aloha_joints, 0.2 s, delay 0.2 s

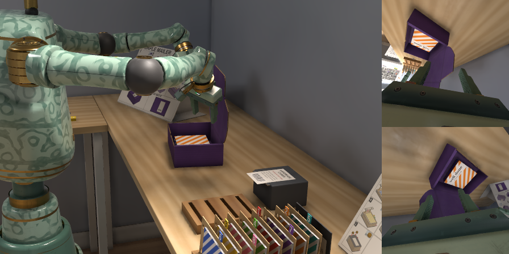R joints 95 37 -93 90 116 -70 33, 555 -98 185, 18 44 -88, -64 73 24, 61. L joints 77 44 -60 69 130 -86 -29, 615 238 215, 23 -64 -73, 94 33 1, 70. Torso joints 362. Base. Camera 161 -1582 647, 22 92 -31, 97 -23 1
[1.342, 0.776, -1.055, 1.208, 2.273, -1.501, -0.504, 0.63, 1.654, 0.639, -1.618, 1.579, 2.024, -1.216, 0.573, 0.55, 0.362, 0.000, 0.000, 0.000]

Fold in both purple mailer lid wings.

[1.343, 0.776, -1.055, 1.207, 2.273, -1.501, -0.504, 0.63, 1.525, 0.863, -1.436, 1.679, 1.955, -1.052, 0.007, 0.65, 0.362, 0.000, 0.000, 0.000]
